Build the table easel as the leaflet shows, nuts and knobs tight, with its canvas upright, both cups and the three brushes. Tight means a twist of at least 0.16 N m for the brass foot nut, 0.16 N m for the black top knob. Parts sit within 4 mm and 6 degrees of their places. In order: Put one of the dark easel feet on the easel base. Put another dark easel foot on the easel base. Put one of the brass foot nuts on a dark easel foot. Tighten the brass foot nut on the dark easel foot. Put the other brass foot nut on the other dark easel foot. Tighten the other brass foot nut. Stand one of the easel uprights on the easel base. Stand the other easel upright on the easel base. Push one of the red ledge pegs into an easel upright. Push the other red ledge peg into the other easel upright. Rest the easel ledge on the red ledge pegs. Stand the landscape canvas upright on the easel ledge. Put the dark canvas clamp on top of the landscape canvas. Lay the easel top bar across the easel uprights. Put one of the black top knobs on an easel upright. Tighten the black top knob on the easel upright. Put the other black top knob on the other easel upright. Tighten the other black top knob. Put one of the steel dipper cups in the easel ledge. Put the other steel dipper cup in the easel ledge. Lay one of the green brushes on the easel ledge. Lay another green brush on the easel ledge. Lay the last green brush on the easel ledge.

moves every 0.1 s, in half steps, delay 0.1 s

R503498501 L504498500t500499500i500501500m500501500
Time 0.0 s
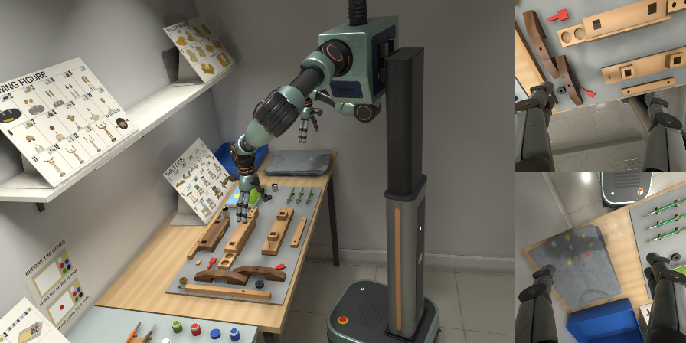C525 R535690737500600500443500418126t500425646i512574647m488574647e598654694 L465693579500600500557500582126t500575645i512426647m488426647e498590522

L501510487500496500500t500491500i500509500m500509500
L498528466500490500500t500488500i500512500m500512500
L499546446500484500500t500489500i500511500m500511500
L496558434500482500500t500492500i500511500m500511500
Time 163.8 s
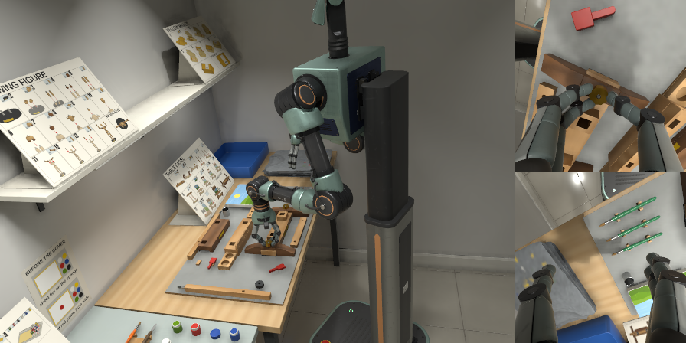C525 R519708706500600500436500423126t500425646i512574647m488574647e578672657 L473733583500600500400500492016t500517645i512482647m488486646e531666530

hold
L503498497500506500500
hold
L501498497500506500500
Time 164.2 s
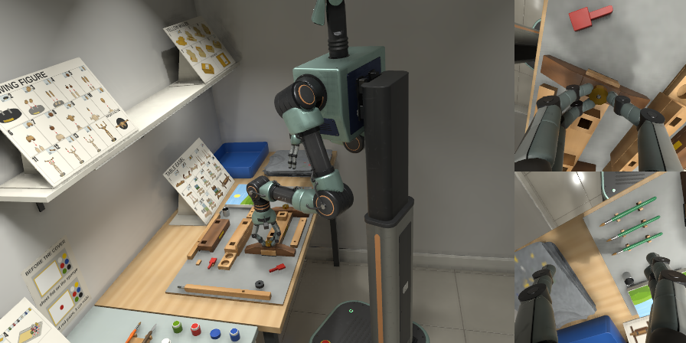C525 R519708706500600500436500423126t500425646i512574647m488574647e578672657 L473733583500600500400500495016t500517645i512482647m488486646e532666529

hold
L501496497500506500500
hold
L501498497500506500500
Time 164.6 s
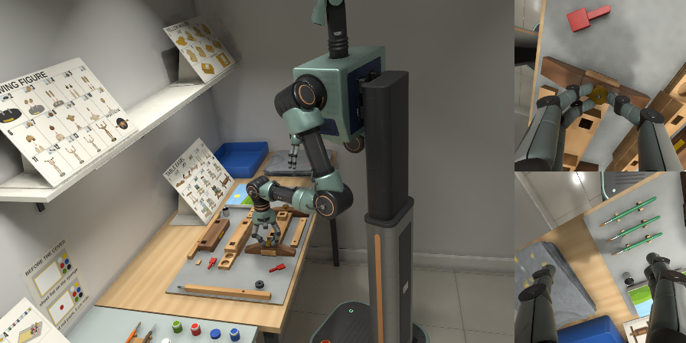C525 R519708706500600500436500423126t500425646i512574647m488574647e578672657 L473733583500600500400500497016t500517645i512482647m488486646e532666529

L501498497500506500500t500479491i500523490m500512495
L503498497500508500500
L501498497500512500500
L501498497500514500500
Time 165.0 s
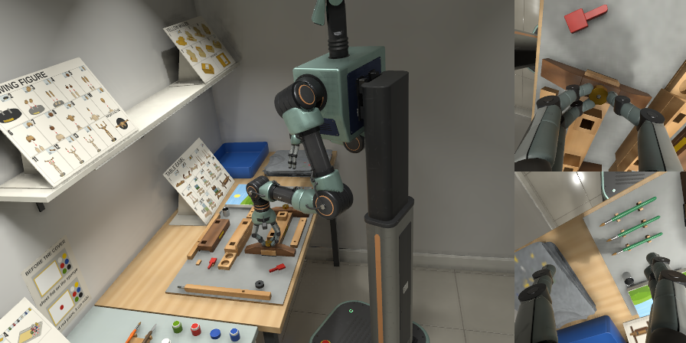C525 R519708706500600500436500423126t500425646i512574647m488574647e578672657 L473733583500600500400500503015t500517645i512482647m488486646e532666529

L501498497500514500500
L501498497500514500500
L501498497500512500500
L501498497500512500500
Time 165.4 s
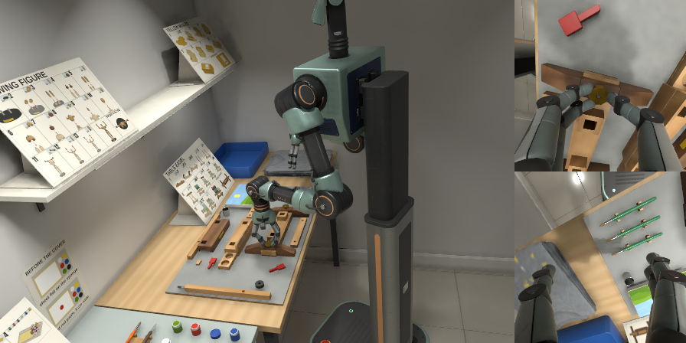C525 R519708706500600500436500423126t500425646i512574647m488574647e578672657 L473733583500600500401500511015t500517645i512482647m488486646e531666530

L501498497500514500500
L501498497500512500500
hold
L501498497501506502500
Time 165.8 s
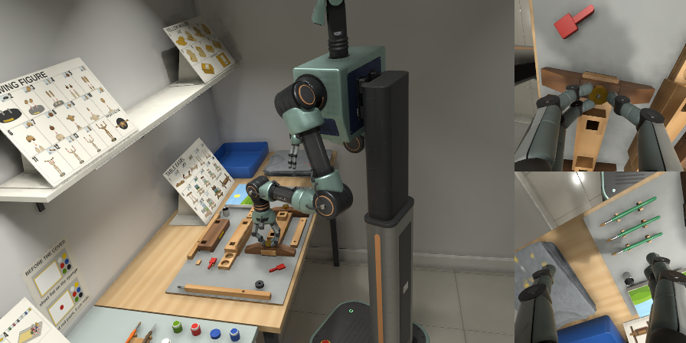C525 R519708706500600500436500423126t500425646i512574647m488574647e578672657 L473733583500600500402500517016t500517645i512482647m488486646e531666530

L501498497501506502500
L501498497500506500500
L501498497498506501500
L501498497498506501500
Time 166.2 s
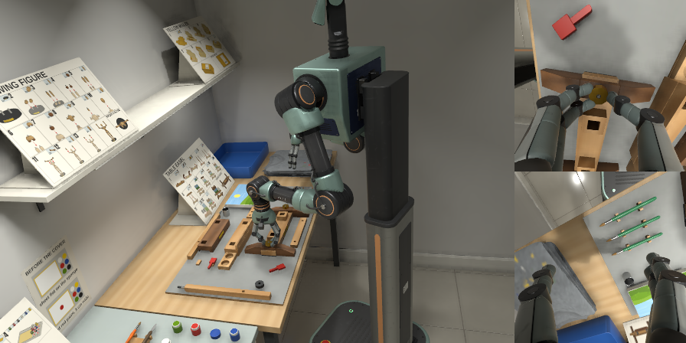C525 R519708706500600500436500423126t500425646i512574647m488574647e578672657 L473733583500600500402500520016t500517645i512482647m488486645e532666530

L501498497500506500500
L501498497500506500500
L501498497500506500500
L501498497500498500500
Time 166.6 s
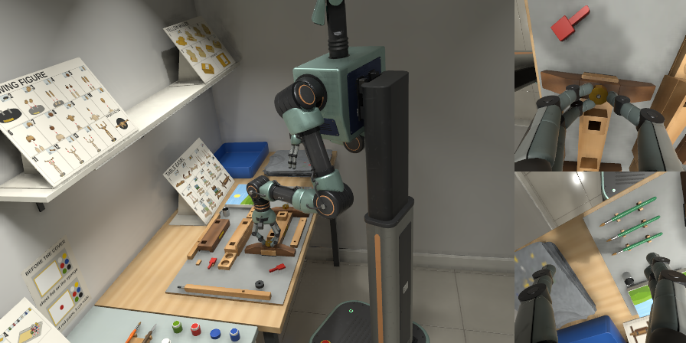C525 R519708706500600500436500423126t500425646i512574647m488574647e578672657 L473733583500600500403500523016t500517645i512482647m488487645e532666530

hold
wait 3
Lt500489496i500513495m500506498
Lt500499500i500501500m500501500
Lt500501500i500499500m500498500
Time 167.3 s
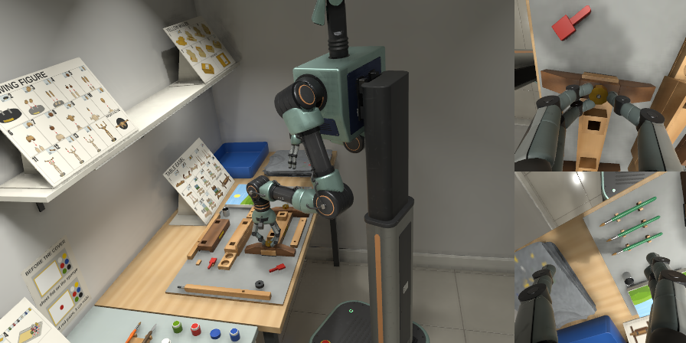C525 R519708706500600500436500423126t500425646i512574647m488574647e578672657 L473733583500600500402500521017t500518645i512481647m488486646e532666530

Lt500503500i500498500m500497500
Lt500503500i500497500m500496500
Lt500508500i500493500m500491500
Lt500508500i500492500m500488500
